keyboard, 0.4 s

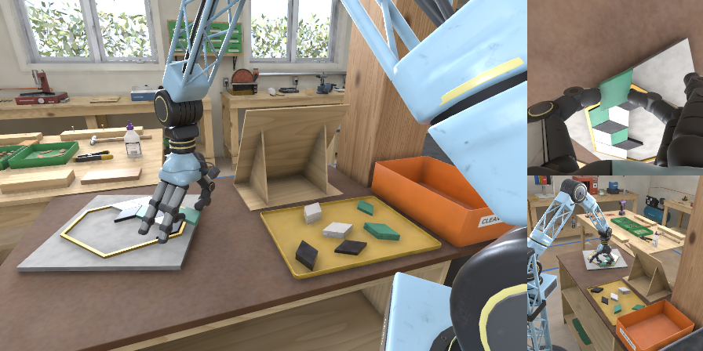R -190 386 642, 0 100 0, -55 0 -84, 38, tips 0 -33 158, 30 110 168, 0 29 161, -30 116 164. Base. Camera 1329, 0 39 92, 100 -1 0

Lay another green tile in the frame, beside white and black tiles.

> a83 f11 s6 q3 x15
